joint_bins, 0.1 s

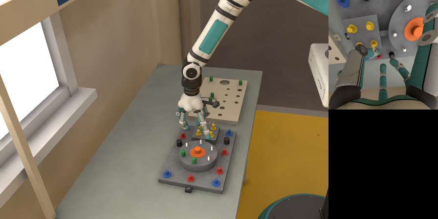R joints -8 49 99 0 30 -14, 602 77 113, 3 1 -100, 93 36 3, 35, tips 0 -25 146, 111 -36 131, 15 21 146, -15 21 146, -110 -36 132. Torso joints 874. Base. Camera 439 1168 942, 20 -80 -56, -98 -19 -8

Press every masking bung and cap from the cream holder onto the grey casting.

137 127 132 128 126 119 57 128 128 128 128 128 128 128 128 128 128 128 128 128 128 128 128 128 128 128
